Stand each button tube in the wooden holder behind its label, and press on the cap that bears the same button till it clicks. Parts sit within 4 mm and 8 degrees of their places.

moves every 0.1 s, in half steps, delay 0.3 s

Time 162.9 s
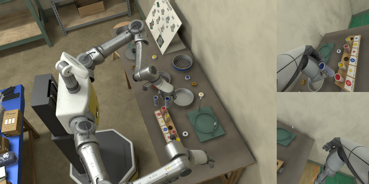C555 R532825369500600500599500510104t509490633i525612635m507613635r489613631e432789324 L504854473499600501407499536020t516467633i526431635m507430635r489454560e468801567

L502564465499496498500t501483495e516544461
L499554489t501483495
L498538499t501483494
L499518502t501483494
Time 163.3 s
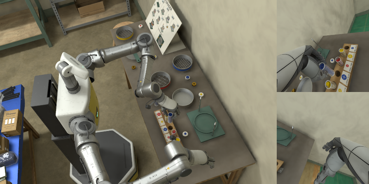C555 R532825369500600500599500510104t509490633i525612635m507613635r489613631e432788324 L506862453499600501405499531020t516467633i526431635m507430635r489454560e475808550

Lt501483494
L497500503t501483495
Lt501483495
Lt501483495
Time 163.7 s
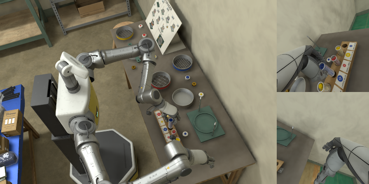C555 R532825369500600500599500510104t509490633i525612635m507613635r489613631e432788324 L506870452500600501405500530020t516467633i526431635m507430635r489454560e476812549

Lt501483495
L499496504t501483495
Lt501483495
Lt501483495
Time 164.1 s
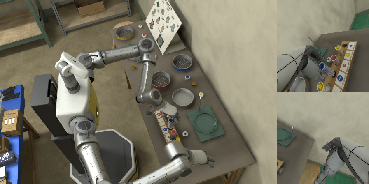C555 R532825369500600500599500510104t509490633i525612635m507613635r489613631e432788324 L506870452500600501405500530020t516467633i526431635m507430635r489454560e476813550

Lt501483495
Lt501483495
Lt501483495
L495502503t501483495
L493510502499500496500t501483495
L493518502497500495500t501483495
L495524503t501483495
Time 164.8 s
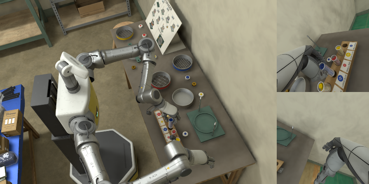C555 R532825369500600500599500510104t509490633i525612635m507613635r489613631e432788324 L506870452500600500405500530020t516467634i526431635m507430635r489454560e475813550

L498528501t501483495
L498530501t501483495
L498528501t501483495
L498522501t501483495e500514494
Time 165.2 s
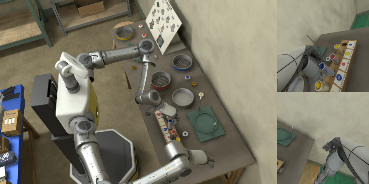C555 R532825369500600500599500510104t509490633i525612635m507613635r489613631e432788324 L505874453502600500405502530020t516467634i526431635m507430635r489454560e475817550

L498514501t501483495e501504498
Lt501483495
Lt501483495
Lt501483494i498508497
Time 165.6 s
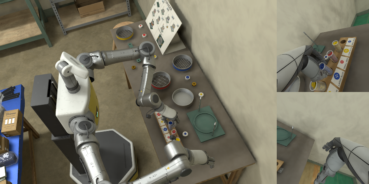C555 R532825369500600500599500510104t509490633i525612635m507613635r489613631e432788324 L505880452502600500405502530020t516467634i526431635m507430635r489454560e475820550

Lt501483494
Lt500491498i499504499m500505498
L498498501t500500501i501500500m500501500
Lt500501500m500499500
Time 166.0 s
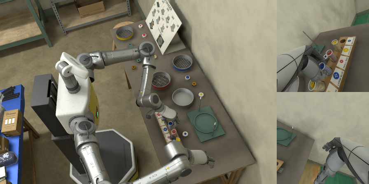C555 R532825369500600500599500510104t509490633i525612635m507613635r489613631e432789324 L505881452502600499405502530020t516467634i525431635m507430635r489454560e475820550

Li500499500
L498500501t500500499i500499500m500499500
Li500498500m500499500
L497492503500502500500t500502500i500497500m500497500
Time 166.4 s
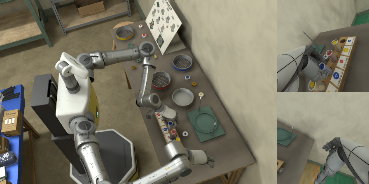C555 R532825369500600500599500510104t509490633i525612635m507613635r489613631e432789324 L505881452502600499405502530023t515469634i526430635m507429635r489454560e475820550

L497478503500506500500t499507500i500493500m500492500r500501504
L497460503500512500500t499509500i500492500m500492500r500501506
L496446507500518500500r500501506
L491436522500524500500r500501506
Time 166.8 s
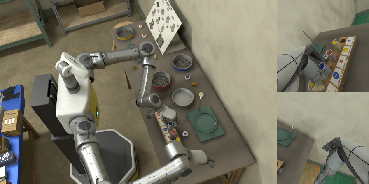C555 R532825369500600500599500510104t509490633i525612635m507613635r489613631e432789324 L505880453502600500405502531026t515470634i526427635m507427635r489454560e475819551

L483428541500526500500r500502505
L475438561499526502500e470446572
L468456578499526502500e458456592
L463476589499526502500r500500501
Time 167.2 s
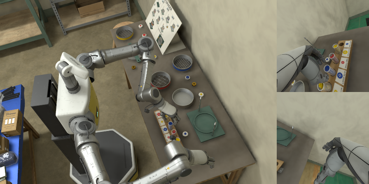C555 R532825369500600500599500510104t509490633i525612635m507613635r489613631e432789324 L504868456502600500411502545042t514478633i526420635m507420635r489455568e472810559

L461490593501528502500
L463494593501528502500
L463496593501528502500
L462504591501528502500e421472582
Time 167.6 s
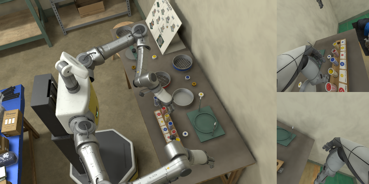C555 R532825369500600500599500510104t509490633i525612635m507613635r489613631e432788324 L497860473502600499422502562042t514478633i526420635m507420635r489457571e461802580

L463514587499526502500
L470528572499526502500
L480542552501524502500
L488544532501522502500
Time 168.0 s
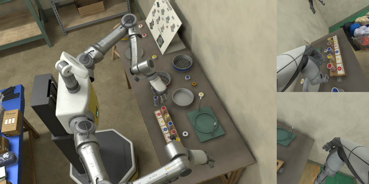C555 R532825369500600500599500510104t509490633i525612635m507613635r489613631e432789324 L489860492502600500437501578042t514478633i526420635m507420635r489457571e444798598

L493538515501522502500
L496524505500516500500
L498510501500508500500
hold
